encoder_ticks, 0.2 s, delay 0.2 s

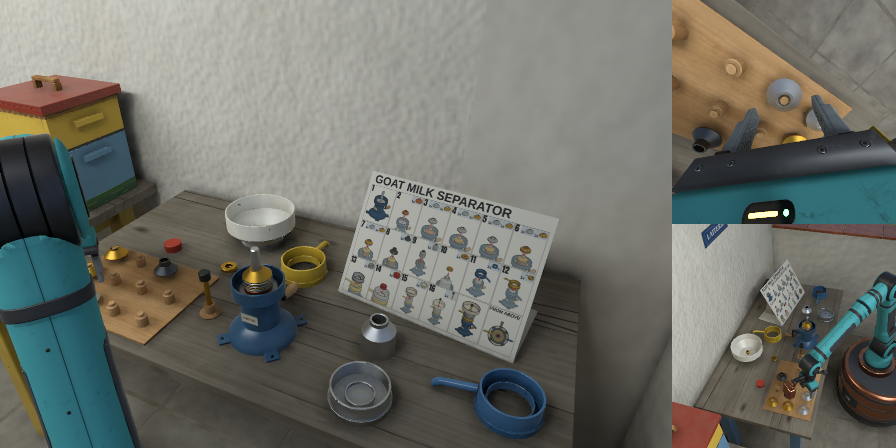R joints -54 13 104 0 63 9, 468 558 67, 0 0 -100, -71 71 0, 74. Camera -103 -331 724, 79 35 -50, 41 -91 0
1435,2196,3229,2045,2765,2151,74

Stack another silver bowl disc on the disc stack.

1435,2205,3243,2046,2742,2150,74
